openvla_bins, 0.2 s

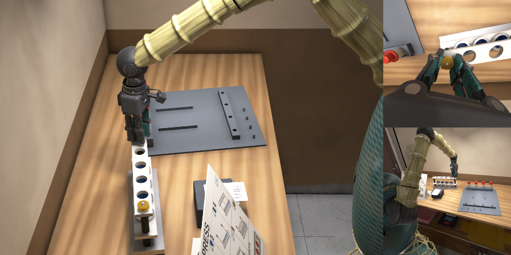R -153 17 1536, 1 82 58, -35 55 -76, 25. Base. Camera 1088, -2 -81 -59

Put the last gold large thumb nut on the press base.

128 128 128 129 186 170 2 128 128 128
